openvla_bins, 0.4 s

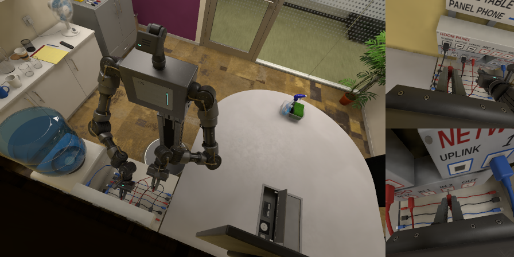R -436 422 1127, -29 89 35, -94 -34 8, 11. L -209 319 988, -28 91 29, -94 -33 12, 11. Base. Camera 2128, 11 -52 -85

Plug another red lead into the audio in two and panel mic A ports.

124 137 122 127 127 129 1 128 128 128 128 128 128 1 128 128 128
